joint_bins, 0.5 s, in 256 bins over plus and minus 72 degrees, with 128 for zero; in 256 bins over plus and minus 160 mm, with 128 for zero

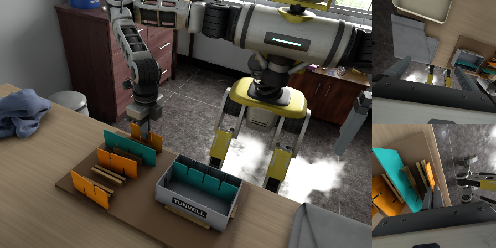R joints 95 76 -112 124 -99 75 -33, 337 -308 802, 0 0 -100, -99 13 0, 2. L joints 126 27 -112 70 -59 97 -141, 509 176 1080, 0 0 -100, 0 -100 0, 110. Torso joints 334. Base. Camera 858 -4 1311, -75 -26 -61, -39 92 9

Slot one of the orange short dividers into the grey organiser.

135 130 135 131 137 139 129 0 128 128 128 128 128 128 128 255 128 128 128 128
